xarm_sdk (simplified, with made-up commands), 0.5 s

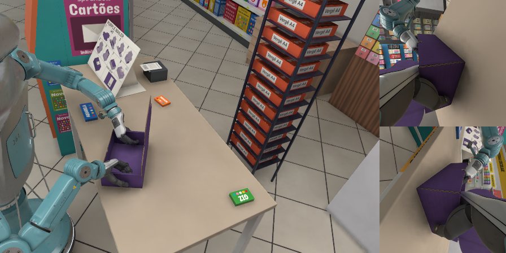R 528 -107 33, 69 -15 -70, 19 98 -3, 25, tips 15 29 123, 21 69 125, 4 69 125. L 555 119 26, 72 -1 -69, 1 100 0, 5, tips 10 -36 123, 21 -55 123, 5 -56 125. Base. Camera 567 -792 897, 19 74 -64, 98 -13 13
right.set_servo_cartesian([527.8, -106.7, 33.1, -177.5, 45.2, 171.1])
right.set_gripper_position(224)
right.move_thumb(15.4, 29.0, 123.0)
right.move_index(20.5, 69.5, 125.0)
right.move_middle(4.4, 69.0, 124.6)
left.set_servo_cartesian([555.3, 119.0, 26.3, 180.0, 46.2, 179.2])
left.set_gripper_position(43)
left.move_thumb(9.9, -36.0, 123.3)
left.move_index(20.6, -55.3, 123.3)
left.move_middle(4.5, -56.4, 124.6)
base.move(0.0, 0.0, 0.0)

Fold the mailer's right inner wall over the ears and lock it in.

right.set_servo_cartesian([528.6, -106.9, 32.1, -177.5, 45.2, 171.1])
right.set_gripper_position(57)
right.move_thumb(16.5, 40.9, 120.1)
right.move_index(20.5, 56.8, 122.2)
right.move_middle(4.4, 63.5, 123.7)
left.set_servo_cartesian([556.1, 119.0, 26.0, 180.0, 46.2, 179.2])
left.set_gripper_position(0)
left.move_thumb(14.3, -51.3, 119.3)
left.move_index(20.3, -51.3, 121.7)
left.move_middle(4.7, -51.8, 122.6)
base.move(0.2, -0.1, 0.0)
